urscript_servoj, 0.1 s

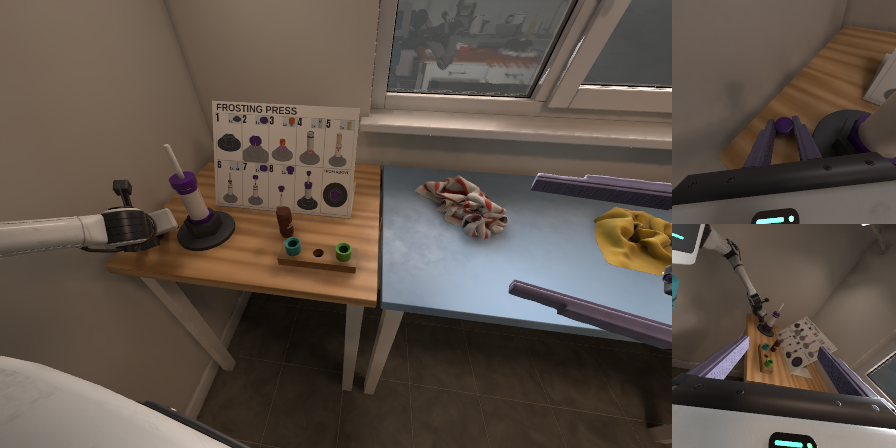R joints 21 39 4 120 -69 74 -64, 417 -119 293, 20 97 -15, 90 -12 43, 128. L joints 78 90 -108 106 -157 60 103, 437 645 25, 44 62 -65, 81 -58 0, 32. Torso joints 383. Base. Camera 148 28 498, 69 25 -68, 34 -94 0
servoj([0.3638, 0.6761, 0.0686, 2.0875, -1.1968, 1.2873, -1.1176]) # right
rq_move(0) # right
servoj([1.3701, 1.5668, -1.8893, 1.8561, -2.7344, 1.0506, 1.8031]) # left
rq_move(191) # left
set_torso([0.383])
set_base([0.000, 0.000, 0.0000])

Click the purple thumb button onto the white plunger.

servoj([1.3777, 1.5765, -1.8782, 1.8701, -2.7235, 1.0624, 1.7858]) # left
rq_move(209) # left
set_base([0.000, 0.000, -0.0003])
